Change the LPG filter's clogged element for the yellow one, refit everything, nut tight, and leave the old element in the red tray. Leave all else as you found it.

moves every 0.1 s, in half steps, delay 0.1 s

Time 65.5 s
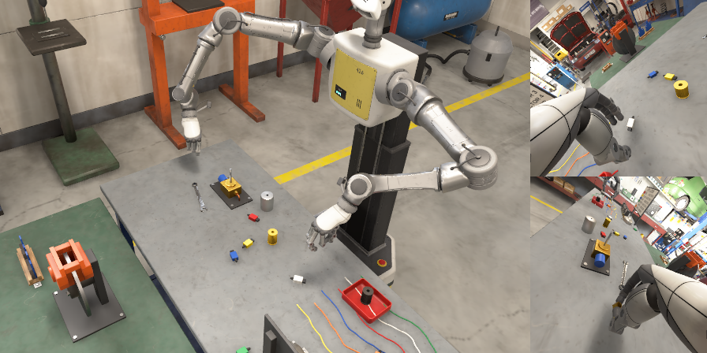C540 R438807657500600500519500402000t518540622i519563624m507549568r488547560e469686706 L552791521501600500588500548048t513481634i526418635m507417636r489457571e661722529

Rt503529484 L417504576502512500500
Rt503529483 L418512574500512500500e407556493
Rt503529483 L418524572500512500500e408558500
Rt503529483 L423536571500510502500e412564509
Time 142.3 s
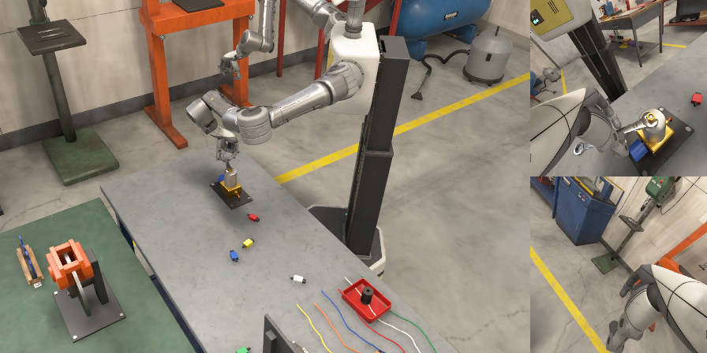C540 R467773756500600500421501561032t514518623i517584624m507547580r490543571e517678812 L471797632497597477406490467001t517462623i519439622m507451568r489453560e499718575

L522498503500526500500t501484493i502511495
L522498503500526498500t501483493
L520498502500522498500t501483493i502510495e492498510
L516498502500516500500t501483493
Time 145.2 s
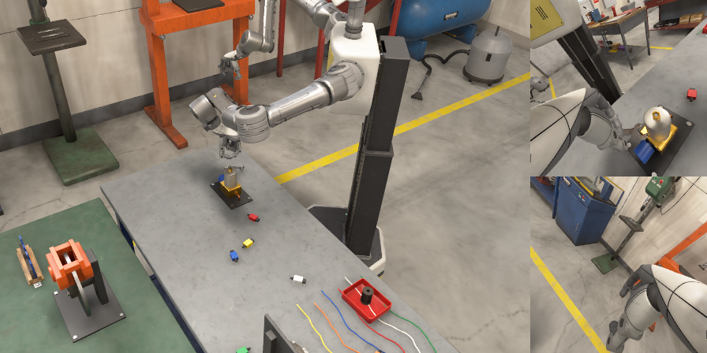C540 R467772756500600500421501561032t514518623i517584624m507547580r490543571e518678812 L472797634495597478403490477000t519454620i520443620m507451568r489453560e497719578

L493472515t500500502i499500503
L489452502r500502509
L470456469498494500500i500503501
L466476458498492500500t500496499i500503499
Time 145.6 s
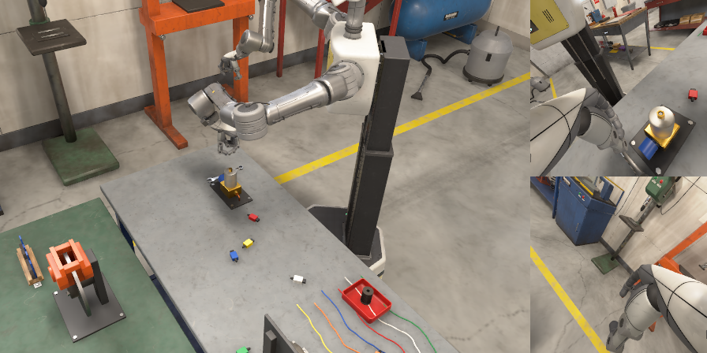C540 R467773756500600500421501561032t514518623i517584624m507547580r490543571e518678812 L470792637495597478403490477000t519456623i519441624m507453579r489457571e496717579

L481494473t501494497i501505497m500500497r500500497
Lt501495498i501503498
Lm500500496r500500497
Lm500500497r500500497
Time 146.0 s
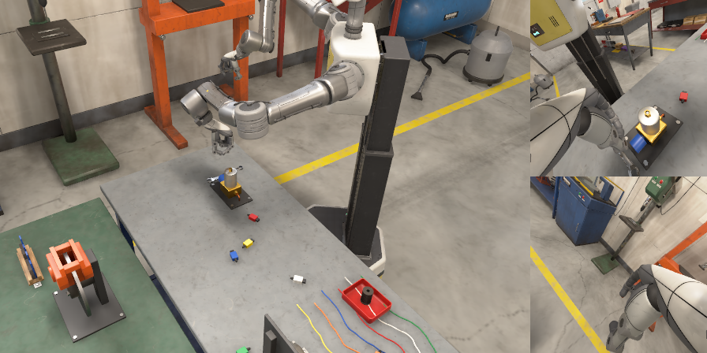C540 R467773755500600500421501561032t514518623i517584624m507547580r490543571e518678812 L466790631497597477404490473000t519455622i520442624m507453577r489456569e497715578

L506500508500510500500t500497499i500503499
L511502517500534500500t500501499i500500499m500500501r500500501
L516506528498554500500t500504500i500498500m500501503r500500504
L519506535496562501500t499508500i499494500m499500505r500500505e471508545
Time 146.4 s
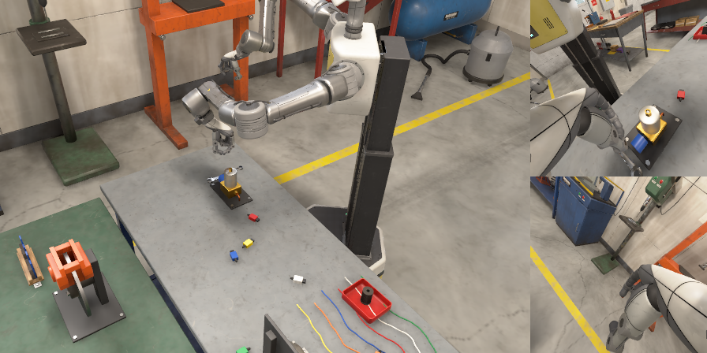C540 R467772755500600500421500561032t514518623i517584624m507547580r490543571e518678812 L466790633494597478402490483000t519455623i519442624m507453575r489457567e496716580

L521508535496562501500t499504500i499497500m499500502e471490545
L519506535498562502500t499505500i499495500m500499502e471476549
L519508533498564502500e473476547
L519514533498564502500t499505500i499494500e473472549
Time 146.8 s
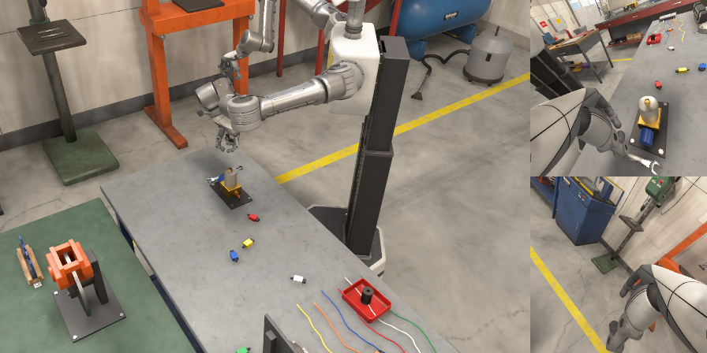C540 R467773756500600500421501561032t514518623i517584624m507547580r490543571e518678812 L469792640484597480405490528000t518461622i519438623m507453579r489457571e490714588

L520524531498562502500t500503500i500497500m500500501e478488544
L518538529500558502500t499505500i499495500e483512541
L515556524500548502500t499505500i499496500e489540530
L510574512500528502500e492552525
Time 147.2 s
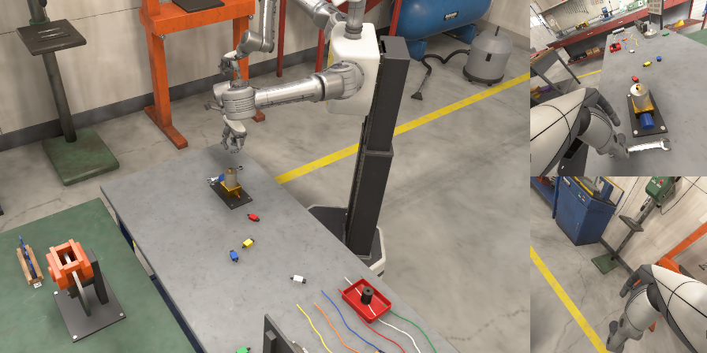C540 R467773756500600500421501561032t514518623i517584624m507547580r490543571e518678812 L472797647476596488427490567007t517466622i518432624m507453580r489457572e486712597

L505580503500512500500t500502500e498558518
L502568498
L502540500
L504520499
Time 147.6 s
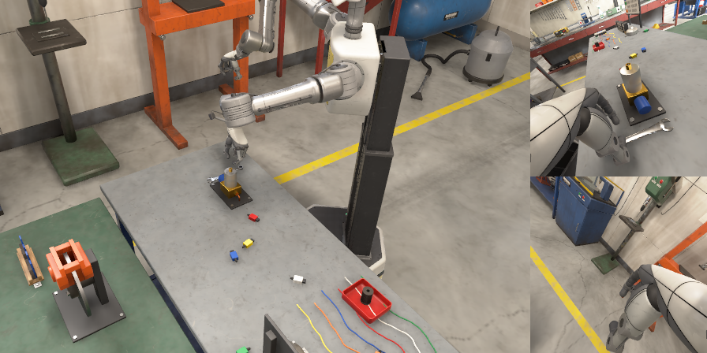C540 R467772756500600500421501561032t514518623i517584624m507547580r490543571e518678812 L473813649474596491437490577012t516469622i518429624m507453580r489457572e485722601

hold
hold
hold
L502514500500498500500
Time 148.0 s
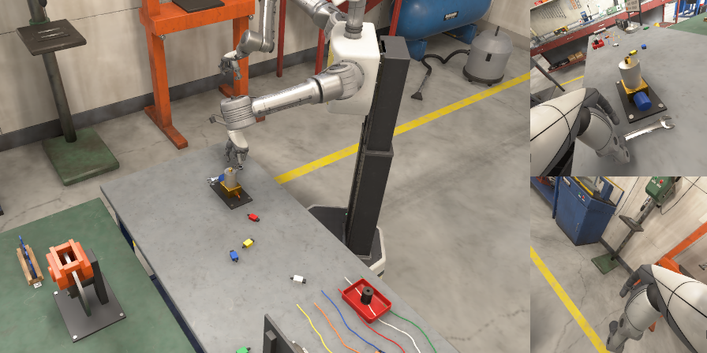C540 R467773756500600500421501561032t514518623i517584624m507547580r490543571e518678812 L473815649474596491436490577012t516469622i518429624m507453580r489457572e485724601

L503530503500496500500
L506538501
L504538501
L504530499
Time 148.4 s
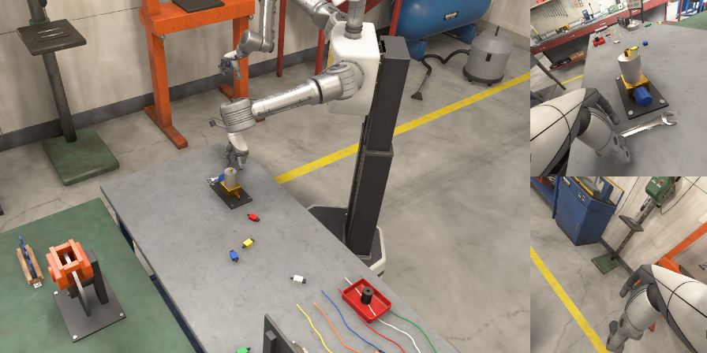C540 R467773756500600500421501561032t514518623i517584624m507547580r490543571e518678812 L474820650474596490435490575012t516469622i518429624m507453580r489457572e485728603

L502520500
L502512498
L502510498
hold
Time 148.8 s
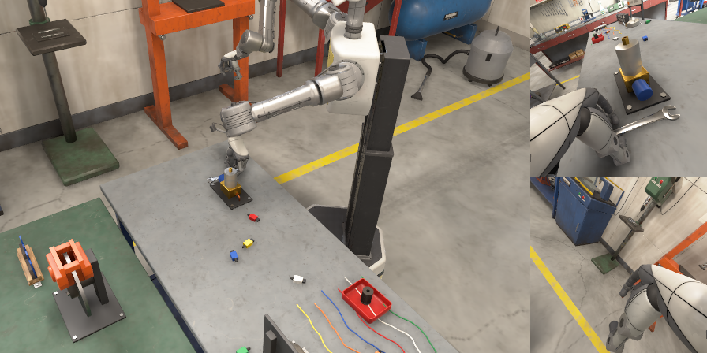C540 R467773756500600500421501561032t514518623i517584624m507547580r490543571e518678812 L474826650474596491435490575012t516469622i518429623m507453580r489457572e486732604

hold
hold
Lt501496500i500501501
L500502500502498502500t501495500i500502501
Lt501495500
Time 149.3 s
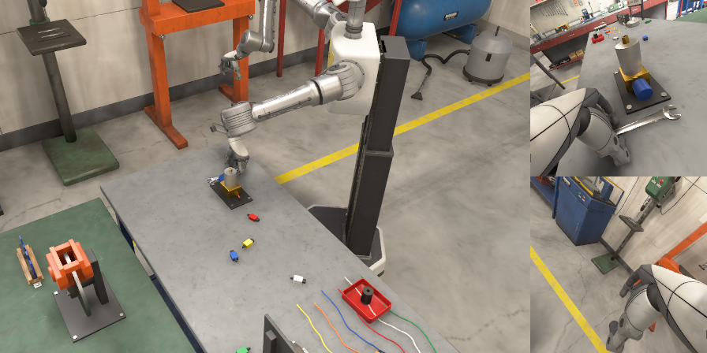C540 R467773756500600500421501561032t514518623i517584624m507547580r490543571e518678812 L474826649474596490435490575011t516469622i518430622m507453580r489457572e486732604

Lt501495500i500502501
Lt501495500i500502501
Lt501495500i500502501
Lt501495500i500502501
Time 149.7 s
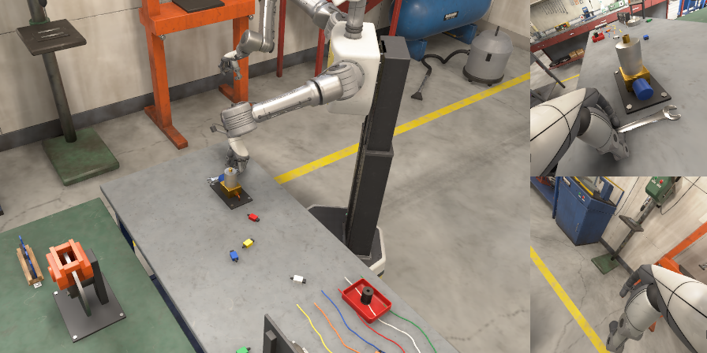C540 R467773756500600500421501561032t514518623i517584624m507547580r490543571e518678812 L474826650474596491435489575003t518462622i518433622m507453580r489457572e486732604

Lt501495500i500502501
Lt501498499i500499500
Lt501496498i501503499m500500498r500500498
Lt500496498m500500496r500500497
Li500504499r500500497
